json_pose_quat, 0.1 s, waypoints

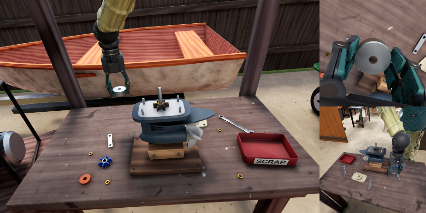R 845 -7 203, -1 0 -100, 40 -92 -1, 56. Base. Camera 236 -330 553, 80 20 -56, 20 -98 -7
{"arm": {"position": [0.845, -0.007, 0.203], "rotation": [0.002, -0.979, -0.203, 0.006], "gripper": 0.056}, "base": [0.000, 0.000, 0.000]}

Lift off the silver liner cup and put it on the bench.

{"arm": {"position": [0.851, -0.002, 0.174], "rotation": [0.001, -0.980, -0.197, 0.001], "gripper": 0.046}, "base": [0.000, 0.000, 0.001]}
